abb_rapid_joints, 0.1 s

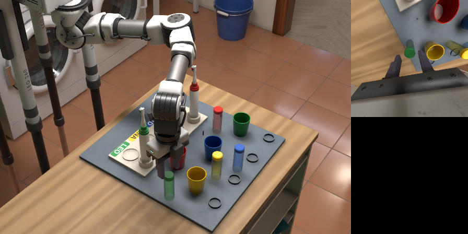R joints -23 100 90 87 81 90 -54, 770 -205 132, 0 0 -100, 19 98 0, 44. Torso joints 668. Base. Camera 1347 -955 1151, -45 61 -66, 81 59 -1
MoveAbsJ [-22.6,99.6,90.3,86.8,80.6,90.2,-53.5], vmax, fine, tool0;
g_MoveTo 43.8;
Set_torso [667.6];
Set_base [0.0,0.0,0.0];

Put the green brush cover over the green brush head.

MoveAbsJ [-22.7,98.2,91.7,87.4,81.9,88.6,-53.8], vmax, fine, tool0;
Set_base [-0.1,0.2,0.0];
